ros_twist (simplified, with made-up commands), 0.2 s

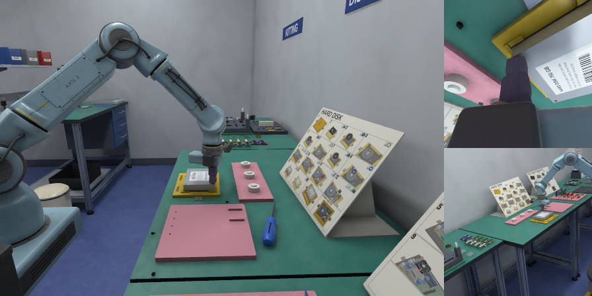R 291 -491 874, 0 0 -100, 37 93 0, 0. Base. Camera -508 -496 1219, 96 -3 -29, -3 -100 0

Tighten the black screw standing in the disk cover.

twist: {linear: {x: -0.006, y: 0.006, z: 0.000}, angular: {x: 0.00, y: 0.02, z: -2.19}}
gripper: {position: 0.000}
cmd_vel: {linear: {x: 0.000, y: 0.000}, angular: {z: 0.00}}
